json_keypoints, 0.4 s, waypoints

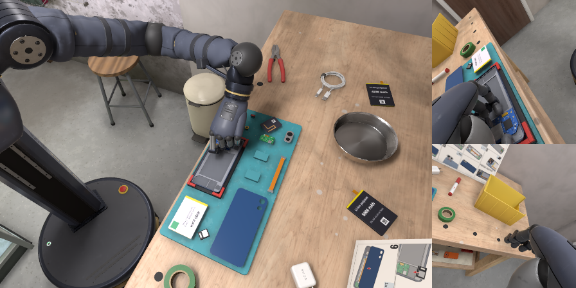R 373 13 280, 0 0 -100, 100 0 0, 96, tips 15 -12 123, 21 106 124, 4 106 125, -13 107 122, -28 104 102. L 387 470 19, 0 0 -100, -39 92 0, 17, tips 17 -24 106, 17 -69 107, 6 -45 65, -10 -42 57, -22 -41 52. Base. Camera 700 217 616, -45 33 -83, 66 75 -6
{"right": {"points": [372.9, 13.1, 400.4, 314.8, 13.2, 280.4, 430.8, 13.2, 280.4], "thumb": [14.9, -12.0, 123.1], "index": [21.1, 105.6, 124.2], "middle": [3.9, 106.3, 125.3], "ring": [-12.6, 106.7, 121.6], "little": [-28.2, 104.4, 102.2]}, "left": {"points": [387.5, 469.8, 138.6, 380.0, 487.2, 18.7, 394.8, 452.8, 18.6], "thumb": [17.0, -24.3, 106.5], "index": [17.4, -68.9, 107.5], "middle": [6.2, -44.7, 64.7], "ring": [-9.9, -42.0, 57.3], "little": [-21.7, -41.4, 52.1]}, "base": [0.0, 0.0, 0.000]}

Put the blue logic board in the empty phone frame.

{"right": {"points": [372.8, 12.9, 400.5, 314.8, 13.0, 280.5, 430.8, 13.0, 280.4]}, "left": {"points": [387.8, 469.9, 138.3, 380.2, 485.1, 18.4, 395.0, 455.0, 18.3], "thumb": [17.0, -26.3, 106.0], "index": [17.3, -66.9, 107.0], "middle": [6.2, -44.8, 64.7], "ring": [-9.9, -42.2, 57.0], "little": [-21.0, -40.5, 52.7]}, "base": [0.5, 0.0, -0.001]}
